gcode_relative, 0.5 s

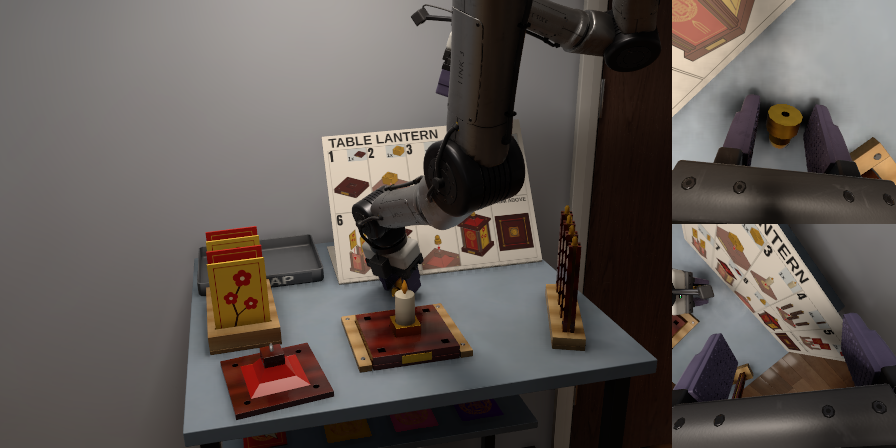R 364 -240 369, 34 -3 -94, 32 -94 14, 94. L 354 -38 22, -1 -34 -94, -100 3 0, 42. Base. Camera -301 895 593, 61 -70 -36, -77 -64 -6

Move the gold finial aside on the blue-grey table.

T2 G91 G1 X-0.6 Y-0.5 Z-1.5 A0.0 B0.0 C0.0 S1.8
